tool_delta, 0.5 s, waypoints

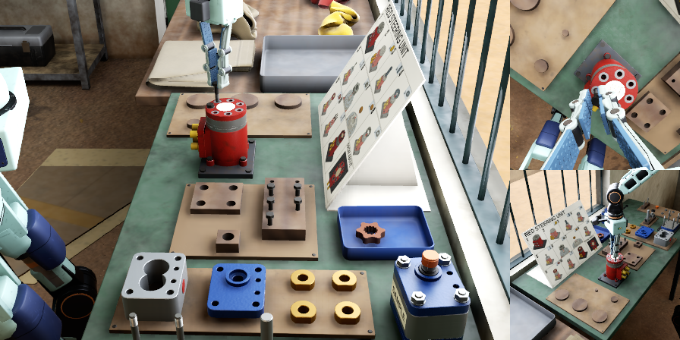R -85 527 1187, 0 100 0, 80 0 -60, 12. Base. Camera 1527, -1 53 85, 100 2 0

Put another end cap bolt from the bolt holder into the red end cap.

R500500511500500500495 B500500500
